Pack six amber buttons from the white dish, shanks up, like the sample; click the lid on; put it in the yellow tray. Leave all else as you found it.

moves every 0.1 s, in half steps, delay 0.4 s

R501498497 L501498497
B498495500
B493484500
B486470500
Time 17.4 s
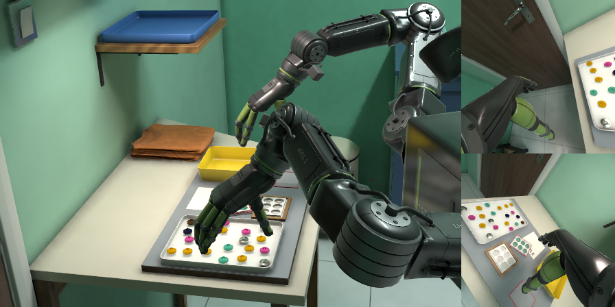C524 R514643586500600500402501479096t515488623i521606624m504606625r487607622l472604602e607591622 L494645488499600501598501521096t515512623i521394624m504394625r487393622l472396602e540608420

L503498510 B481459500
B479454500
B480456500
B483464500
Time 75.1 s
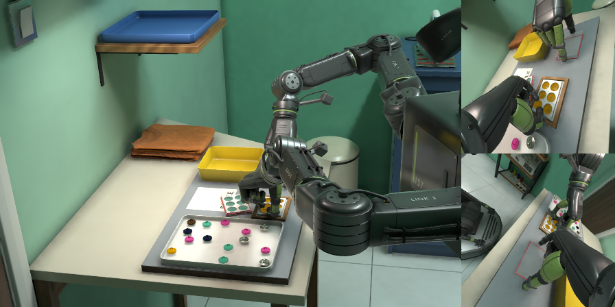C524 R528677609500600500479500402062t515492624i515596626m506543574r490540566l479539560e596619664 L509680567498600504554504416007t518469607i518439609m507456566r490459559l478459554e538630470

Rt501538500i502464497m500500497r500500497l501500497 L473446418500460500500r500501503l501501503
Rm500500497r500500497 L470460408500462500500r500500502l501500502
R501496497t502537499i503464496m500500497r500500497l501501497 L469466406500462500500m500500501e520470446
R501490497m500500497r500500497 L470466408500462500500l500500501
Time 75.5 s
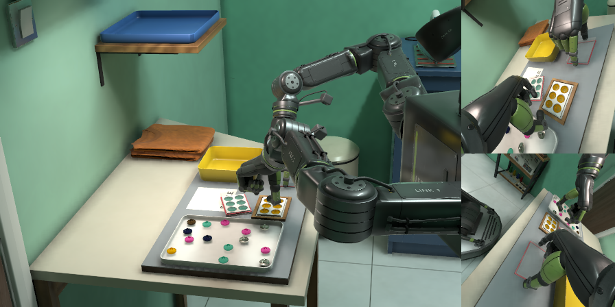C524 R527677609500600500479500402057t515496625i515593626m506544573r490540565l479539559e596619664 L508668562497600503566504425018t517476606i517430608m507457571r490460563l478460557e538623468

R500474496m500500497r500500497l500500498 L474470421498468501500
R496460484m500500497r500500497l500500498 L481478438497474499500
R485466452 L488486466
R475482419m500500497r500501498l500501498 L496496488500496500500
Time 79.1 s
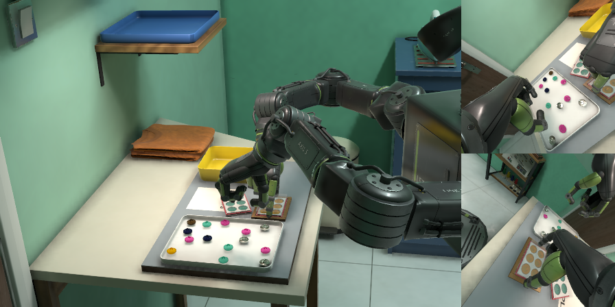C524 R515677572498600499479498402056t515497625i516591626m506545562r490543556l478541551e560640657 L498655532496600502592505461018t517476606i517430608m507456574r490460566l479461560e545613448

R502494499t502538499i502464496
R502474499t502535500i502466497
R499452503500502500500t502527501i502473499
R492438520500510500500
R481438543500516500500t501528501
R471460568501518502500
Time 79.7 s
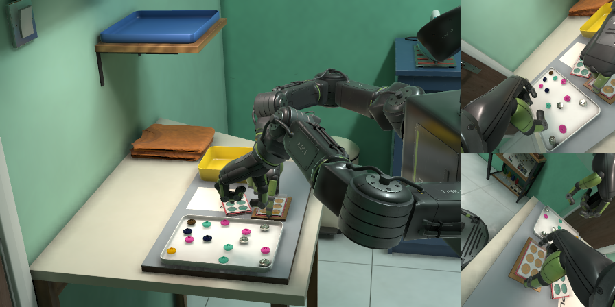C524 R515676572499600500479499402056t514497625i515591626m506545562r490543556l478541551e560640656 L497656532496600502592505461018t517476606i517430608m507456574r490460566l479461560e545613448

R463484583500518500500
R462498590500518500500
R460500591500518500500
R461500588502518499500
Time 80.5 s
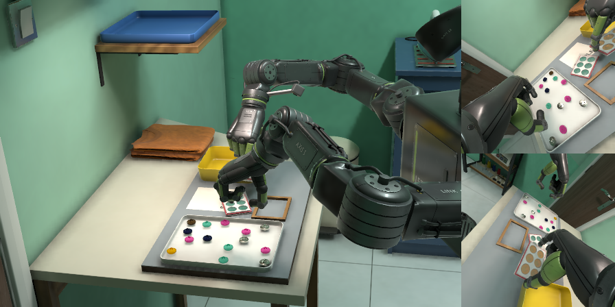C524 R504663597500600499460499409057t514496625i516592626m506545562r490543556l478541551e571631661 L497656532496600502592504461018t517476606i517430608m507456574r490460566l479461560e545613448

R477500549503510501500
R490498525501506502500
hold
hold
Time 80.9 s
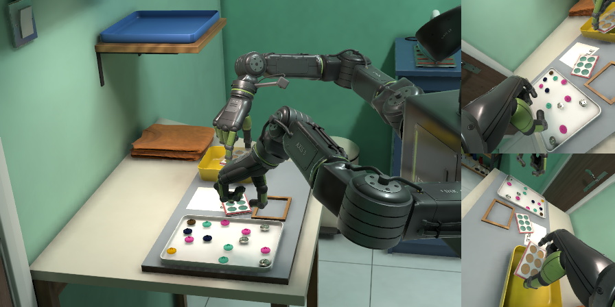C524 R496664616500600499447500415057t514496625i516592626m506545562r490543556l478541551e574629662 L497656532496600502592504461018t517476606i517430608m507456574r490460566l479461560e545613448

R501498497
hold
R501506497
R502518499
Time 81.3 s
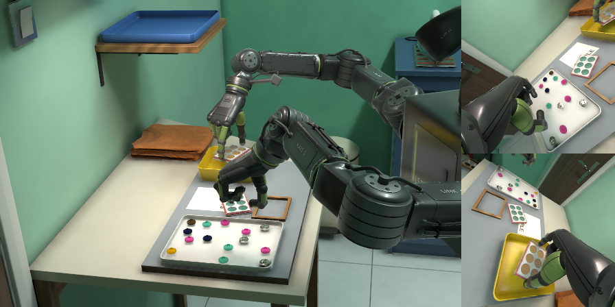C524 R492664623500600500443499418057t514496625i516592626m506545562r490543556l478541551e575629662 L497656532496600502592504461018t517476606i517430608m507456574r490460566l479461560e545613448

R502532499
R502540499
R500538500
R501528502
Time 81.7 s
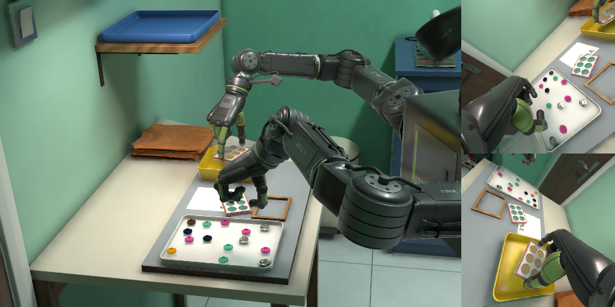C524 R492665623500600500443500418057t514496625i516592626m506545562r490543556l478541551e574629662 L497656532496600502592504461018t517476606i517430608m507456574r490460566l479461560e545613448

R502516499
hold
hold
R502500499502500499500
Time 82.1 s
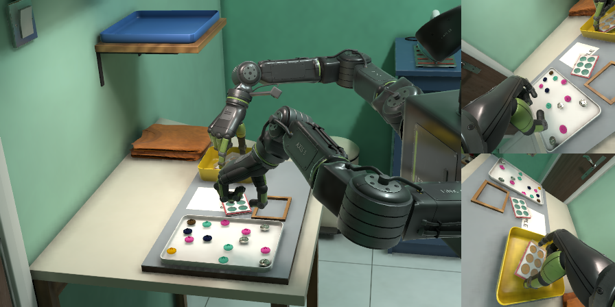C524 R492673623500600500443500418057t514496625i516592626m506545562r490543556l478541551e575629663 L497656532496600502592504461018t517476606i517430608m507456574r490460566l479461560e545613448

hold
Rt502525501i501476499
Rt501511502i500489501
Rt500499500i500501500
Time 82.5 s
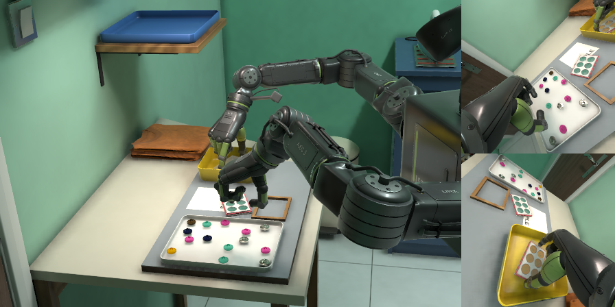C524 R492675623499600500443499418057t514496625i516592626m506545562r490543556l478541551e576629663 L497656532496600502592504461018t517476606i517430608m507456574r490460566l479461560e545613448

Rt500498500i500502500
Rt500496499i500504500
Rt500494499i500512498m500499504r500499502l500499502
R501496497t501494499i500511498m500498507r500500504l500498505
Rm500499509r500499504l500499504
Rt501499500i500501500r500497504
Rm500501504r500498504l501500502
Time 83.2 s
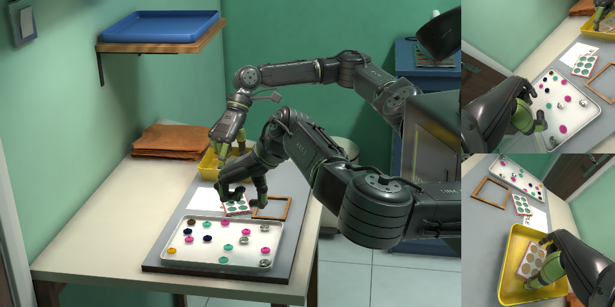C524 R492675623500600500443500418062t514493624i516595626m506545562r490543556l478541551e575629663 L497656532496600502592504461018t517476606i517430608m507456574r490460566l479461560e545613448

Rr500499505
Rm500500502l500500502
Rl500500502
hold
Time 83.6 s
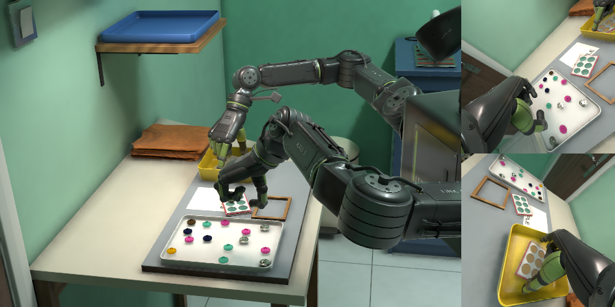C524 R492675623500600500443500418072t515487623i515606624m506543572r490541561l478540555e575629663 L497656532496600502592504461018t517476606i517430608m507456574r490460566l479461560e545613448

Rl500500501
R502496499l500500501
R502494499
R502480499
R502462499l501499501
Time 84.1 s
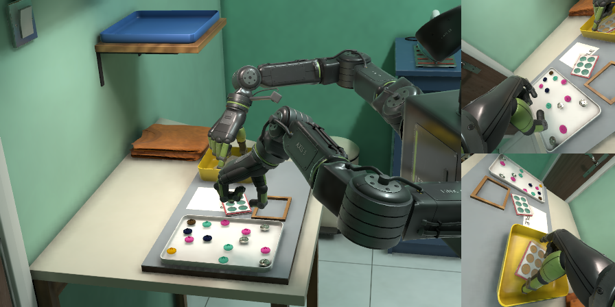C524 R492675623500600500443500418072t515488623i515605624m506543574r490540566l478540558e575629663 L497656532496600502592504461018t517476606i517430608m507456574r490460566l479461560e545613448

R506440495
R514420488
R531420476
R548432463e519490506
R553450463e528490506
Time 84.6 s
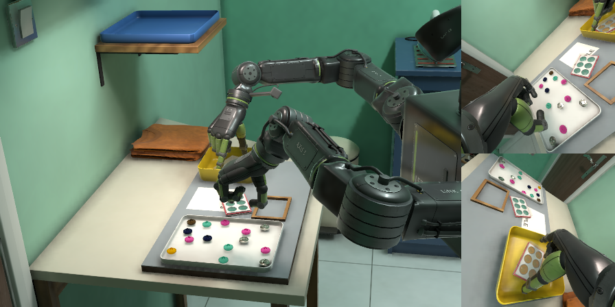C524 R492671623500600500443500418072t515488623i515605624m506543574r490540566l479539559e575629663 L497656532496600502592504461018t517476606i517430608m507456574r490460566l479461560e545613448

R543468470e522492505
R526484480
hold
hold
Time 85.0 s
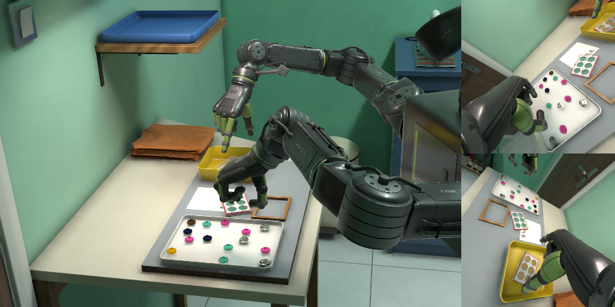C524 R498656619500600501443500418072t515488623i515605624m506543574r490540566l479539560e577627663 L497656532496600502592504461018t517476606i517430608m507456574r490460566l479461560e545613448

R502498499
hold
hold
hold
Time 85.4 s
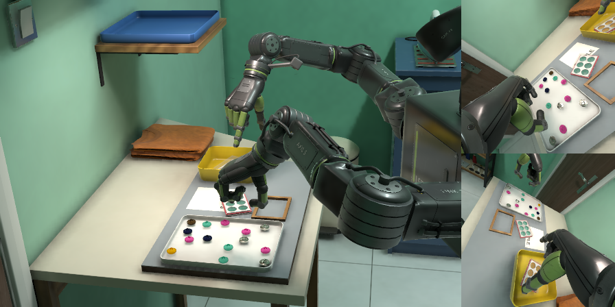C524 R504652614500600501443500418072t515488623i515605624m506543574r490540566l479539560e580626663 L497656532496600502592504461018t517476606i517430608m507456574r490460566l479461560e545613448

hold
hold
hold
hold
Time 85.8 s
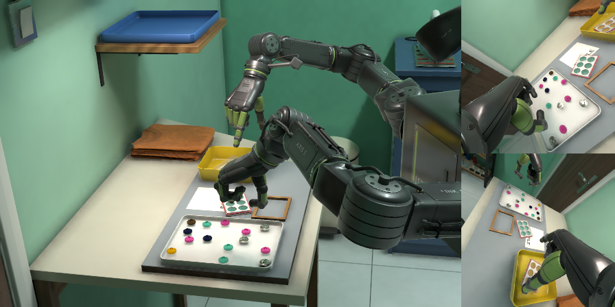C524 R504652614500600500443500418072t515488623i515605624m506543574r490540566l479539560e580626663 L497656532496600502592504461018t517476606i517430608m507456574r490460566l479461560e545613448

hold
hold
hold
hold
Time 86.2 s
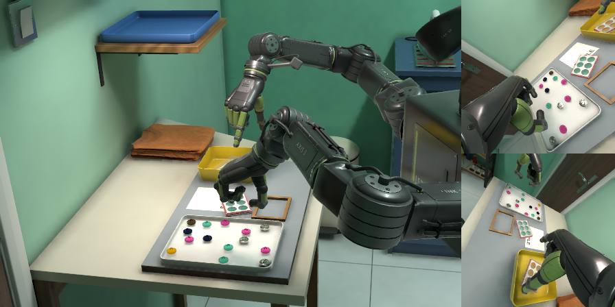C524 R504652614500600500443500418072t515488623i515605624m506543574r490540566l479539560e580626663 L497656532496600502592504461018t517476606i517430608m507456574r490460566l479461560e545613448

done
